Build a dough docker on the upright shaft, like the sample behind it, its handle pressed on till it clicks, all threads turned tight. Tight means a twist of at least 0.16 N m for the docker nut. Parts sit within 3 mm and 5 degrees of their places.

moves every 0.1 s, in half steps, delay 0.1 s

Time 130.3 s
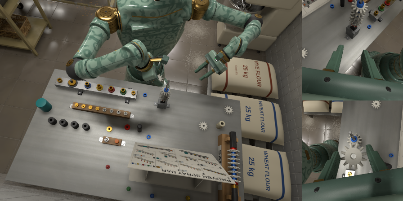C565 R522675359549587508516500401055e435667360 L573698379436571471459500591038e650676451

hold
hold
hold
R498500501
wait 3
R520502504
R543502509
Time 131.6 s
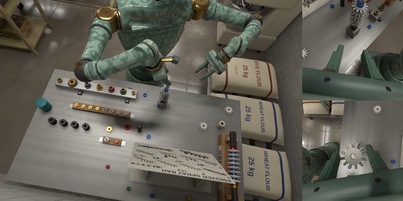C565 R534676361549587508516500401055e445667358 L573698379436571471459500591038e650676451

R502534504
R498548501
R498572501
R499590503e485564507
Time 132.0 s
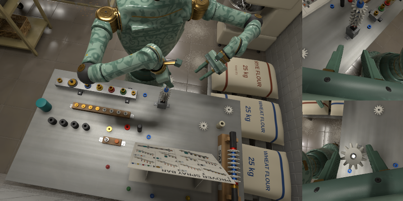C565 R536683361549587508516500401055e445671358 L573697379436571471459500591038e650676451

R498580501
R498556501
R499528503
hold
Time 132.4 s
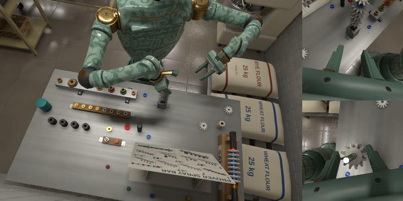C565 R536700361550586508516500401055e443682359 L573698379436571471459500591038e650676451

hold
hold
R498498501500500500515
hold
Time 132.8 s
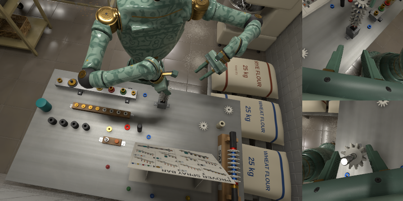C565 R536701361550587508516500401056e442683360 L573698379436571471459500591038e650676451

hold
hold
R491496500 L490500502
R475488498 L471500504501500497500
R457486486499496503468 L443500506501498497500
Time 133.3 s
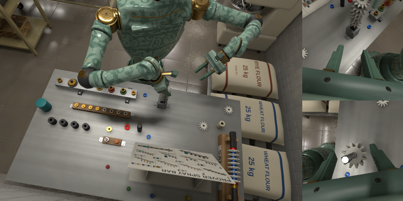C565 R535701361549587508516500401070e442683360 L572698379436571471459500591038e650676451

R441492471499490507500 L417500504503496497500
R445510459499482512500 L400500507502496495500
R465530450496474515500 L394500508502496495500
R483542446494470516500 L395502510502496495500
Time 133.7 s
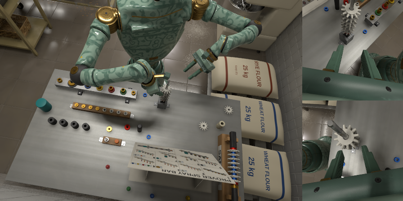C565 R524700356545589510523500403038e434679361 L556698380439573470457500590038e645676438

R489546446495468518500 L397502509502496495500
R487546447492470517500 L395502510503496497500
R486546445489470516500 L392502509503496497500
R488546444489470516500 L396510507504494494500
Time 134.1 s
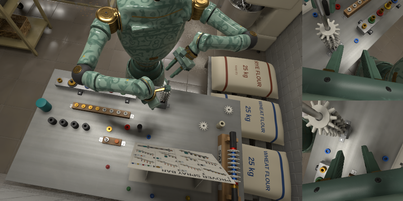C565 R521710344531594515545500411038e438676360 L534699381443576470454500589038e632674417

R488544444489470516500 L400524503504492494500
R488544444489470514500 L413546497504488494500
R487546442487470515500 L432568489505482491500
R489546441486470513500 L457586482507478490500
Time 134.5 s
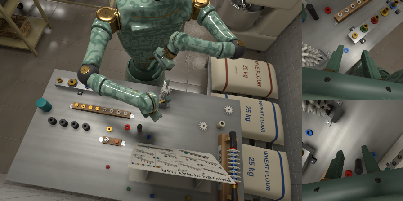C565 R519720331517598514564500423038e446673358 L512705381449580469448500586038e612672400

R491544441485468511500 L482598480507476490500
R492546442483468512500 L497604477505476491500
R490550443483470512500 L502604479506478493500e477546497
R492552453486476508500 L503590483505482496500
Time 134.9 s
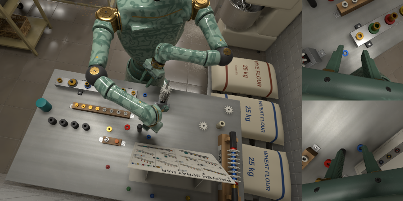C565 R516730318505600506580500441038e455673357 L506725377460585465435500576038e600680396

R496546471491486504500 L504568489503490497500
R500532489495494502500 L503542497501496497500
R502514499
hold
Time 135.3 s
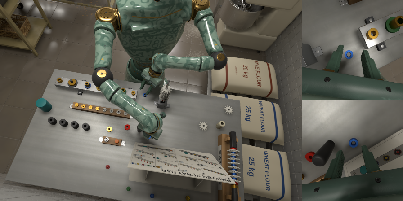C565 R515740311500600500587500451038e460677357 L507740375465587464429500570038e598688396

R500500500
hold
L500500500
R501498502 L502508499
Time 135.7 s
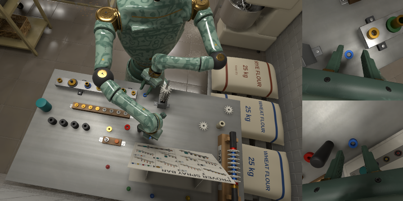C565 R515741311500600500587500451038e460677357 L507740375465587464428500570038e598688396

L504524500
L504534500
L504538500
L503536501
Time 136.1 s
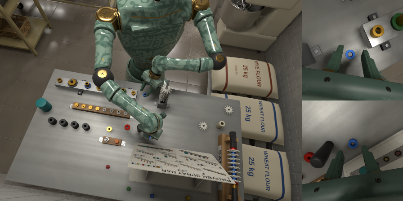C565 R515740311500600500587500451038e460677357 L507745374466587464428500570038e598691397

L503530501
L501520502
hold
hold
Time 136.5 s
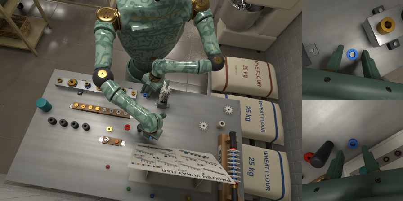C565 R515740311500600500587500451038e460677357 L508751374465587464429500570038e598695399

hold
L500500500500500500462
hold
hold
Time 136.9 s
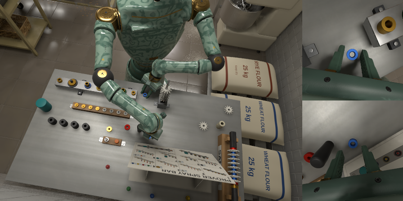C565 R515740311500600500587500451038e460677357 L508752374465587464429500570022e598695399

hold
L501488502
L501470502
L500444504
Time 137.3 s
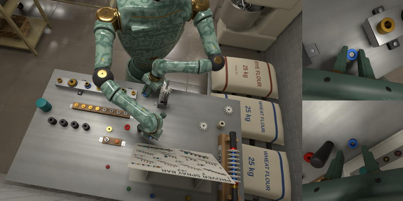C565 R515740311500600500587500451038e460677357 L508751374465587464428500570022e598695399

L500420509500502500500
L501404513500504500500
L503398516500506500500
L504396520500506500500
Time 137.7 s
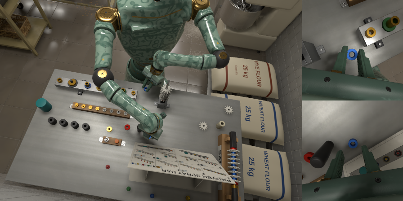C565 R515740311500600500587500451038e460677357 L508732376465587465430500571022e600685396

L503396521500506500500
L503396521502506499500
L504396520502506499500
L512396512500508500500
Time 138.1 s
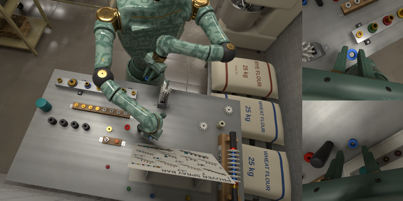C565 R515740311500600500587500451038e460677357 L509710380463587466433500574022e601671395

L522398505500510500500
L537404494500514500500
L553416481500516500500
L567432468500518500500
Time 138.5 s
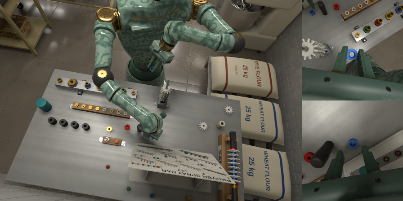C565 R515740311500600500587500451038e460677357 L516689380460587469440501580022e606658398

L577448457500518500500
L579462452500518500500
L580470449499518498500
L570476456499516498500
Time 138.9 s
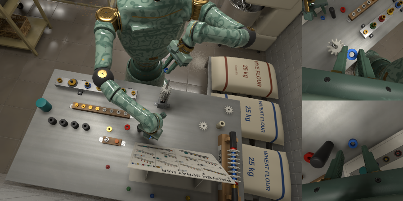C565 R515740311500600500587500451038e460677357 L532679371456587476452500587022e618656406

L553484467500512500500
L530492480500508500500
L512496492
hold
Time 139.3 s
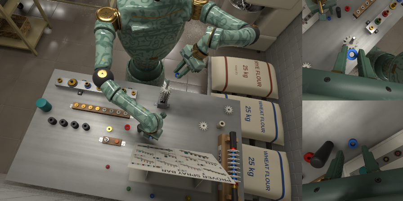C565 R516740311500600500587500451038e460677357 L542676365454587480459500591022e624656410

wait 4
L498500501
hold
L498500501
hold
hold
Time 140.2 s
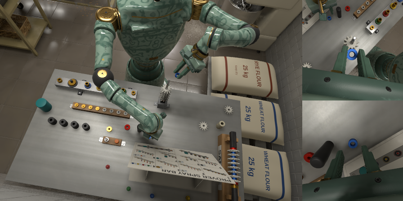C565 R515740311500600500587500451038e460677357 L542676364454587480459500591022e624656410

L483500497
L468502488
L460504483
L460508483
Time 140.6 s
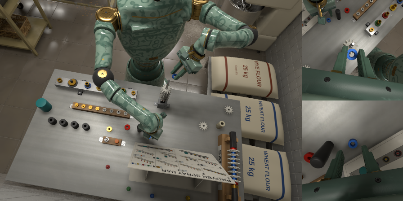C565 R515740311500600500587500451038e460677357 L537676363455587480459500591022e621655408

L474512492
L490520498
L498532501
L501546502
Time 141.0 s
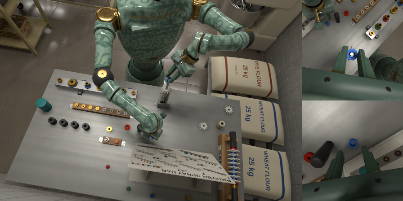C565 R515740311500600500587500451038e460677357 L533680361454587479459500591022e617656405

L501564502
L500578500
L498568501
L499548503
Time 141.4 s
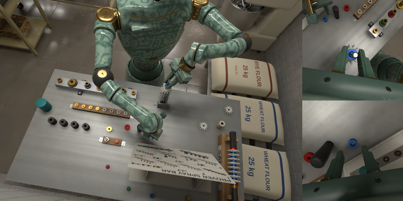C565 R515740311500600500587500451038e460677357 L533695361454587480459500591022e619664405

L501522502
L501506502
hold
hold
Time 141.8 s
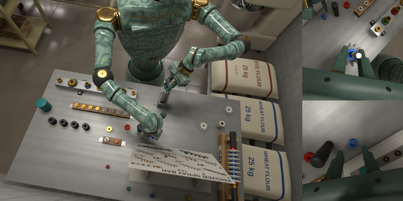C565 R515740311500600500587500451038e460677357 L533699361454587480459500591022e619668405

L501498502500500500516
hold
hold
hold
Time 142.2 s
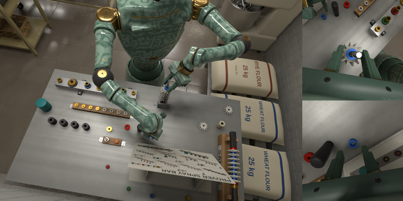C565 R515740311500600500587500451038e460677357 L533699361454587480459500591038e620668405

L501498502
L515490509
L535484515500500500532
L565486519498498501500
L589494517496496502500
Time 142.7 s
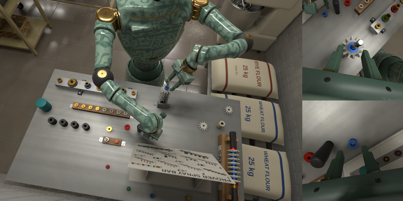C565 R515740311500600500587500451038e460677357 L538697363454587479459500591055e623667408

L600514508498496505500
L599534495499494507500
L598544489498494505500
L598544489496494506500
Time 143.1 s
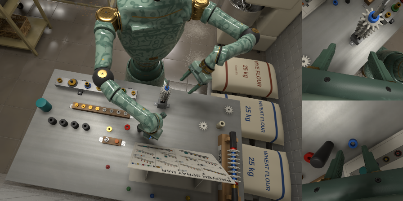C565 R516740311500600500587500451038e460677357 L559702363452584476455500589070e636672422

L597542492496492506500
L599542491496492506500
L598544489496494506500
L598544489496492506500
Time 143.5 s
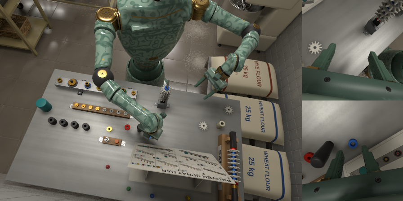C565 R515740311500600500587500451038e460677357 L580711361448581471451500587070e645678437

L596544490496492506500
L597544492496494506500
L597544492496494506500
L598544489495492504500
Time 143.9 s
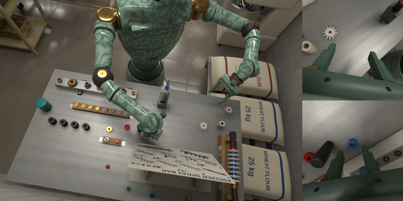C565 R515740311500600500587500451038e460677357 L602721359446577466447500585070e648682447

L598544489495492504500
L597544492496492506500
L593546492496492506500
L584550491495494504500
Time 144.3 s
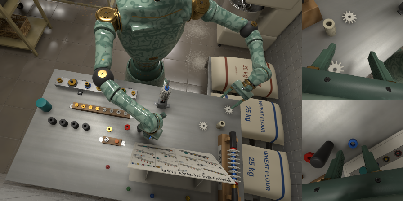C565 R515740311500600500587500451038e460677357 L623730357444573460442500581070e648685450

L558548494496496502500
L530540498
L511522500500498500500
hold
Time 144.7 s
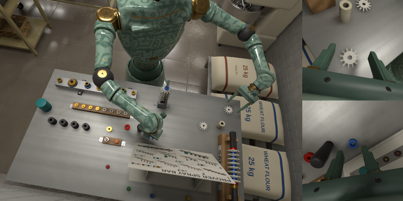C565 R516740311500600500587500451038e460677357 L634740355443571458440500580070e647689448

hold
hold
L496514500
L494530501
L494538501
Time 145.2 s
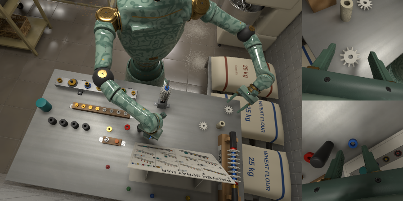C565 R515740311500600500587500451038e460677357 L634741355444571457440500580070e646690447

L496538502
L496532502
L498526501
L500514500
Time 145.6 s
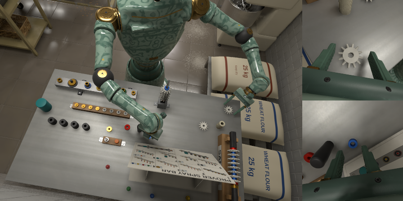C565 R516740311500600500587500451038e460677357 L633749355444571458440500580070e645694446

hold
L499500503
hold
L501498502500500500460
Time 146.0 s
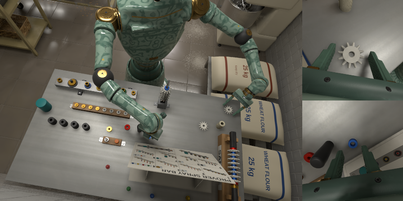C565 R516740311500600500587500451038e460677357 L633751355444571457440500580070e644695446

L500498500500500500460
L500498500500500500460
L498498501500500500490
L498496501500500500490
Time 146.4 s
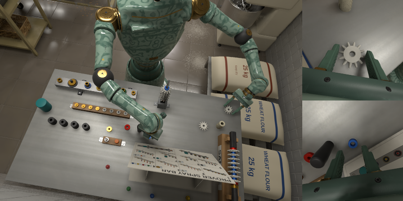C565 R515740311500600500587500451038e460677357 L633752355444571457440500580055e644695446

L500478500500500500490
L499454494
L493426484
L481406478500502500500
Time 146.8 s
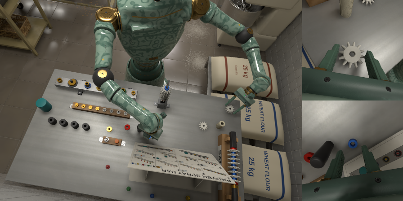C565 R516740311500600500587500451038e460677357 L633745354444571458440500580055e645693446

L462402484500504500500
L443406495498504501500
L429412503498504501500
L421416509500506500500
